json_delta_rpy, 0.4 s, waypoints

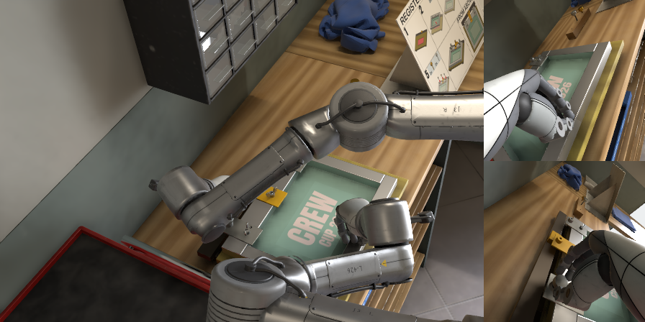R 714 -15 903, 1 -1 -100, -19 -98 1, 17, tips 16 34 134, 26 68 135, 7 67 135, -11 47 60. L 436 -83 878, 1 -1 -100, -74 67 -1, 0, tips 18 -46 132, 24 -57 134, 6 -58 134, -11 -61 131. Base. Camera 222 631 1926, 38 -57 -73, -88 -45 -11

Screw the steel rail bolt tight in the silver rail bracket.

{"right": {"position": {"x": 0.7, "y": -0.5, "z": -1.8}, "rotation": {"roll": 0.6, "pitch": 0.3, "yaw": 33.4}, "grip": 0.20, "thumb": {"thumb_x": -0.2, "thumb_y": -2.3, "thumb_z": 0.3}, "index": {"index_x": 0.1, "index_y": 1.8, "index_z": 0.0}, "middle": {"middle_x": 0.0, "middle_y": 2.6, "middle_z": 0.3}, "ring": {"ring_x": 0.0, "ring_y": -0.6, "ring_z": 0.4}}, "left": {"position": {"x": 0.2, "y": 2.0, "z": -10.5}, "rotation": {"roll": 0.5, "pitch": 0.4, "yaw": 0.2}, "grip": 0.01, "thumb": {"thumb_x": -1.0, "thumb_y": -0.9, "thumb_z": -0.1}, "index": {"index_x": 0.0, "index_y": 0.0, "index_z": 1.0}, "middle": {"middle_x": 0.0, "middle_y": -1.2, "middle_z": 0.4}, "ring": {"ring_x": 0.0, "ring_y": -0.7, "ring_z": 0.0}}}
